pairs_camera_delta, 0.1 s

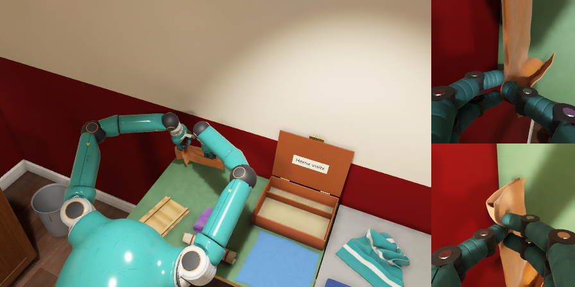R -7 37 1732, 19 38 91, -38 88 -29, 0, tips 0 -5 146, 12 7 147, -12 7 147. L -136 -1 1775, 20 37 90, -38 88 -28, 0, tips 0 8 143, 12 -7 145, -12 -7 145. Base. Camera 1336, 0 -75 -66

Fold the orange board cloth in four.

R: position x=+3 y=+0 z=+6 thumb thumb_x=+0 thumb_y=+20 thumb_z=-11 index index_x=+0 index_y=-14 index_z=-7 middle middle_x=+0 middle_y=-15 middle_z=-7 | L: position x=+3 y=+1 z=+6 rotation rx=+0.8 ry=+1.8 rz=+4.3 thumb thumb_x=+0 thumb_y=-12 thumb_z=-6 index index_x=+0 index_y=+9 index_z=-4 middle middle_x=+0 middle_y=+9 middle_z=-4 | base forward=+0 left=+0 turn_left=+0.0
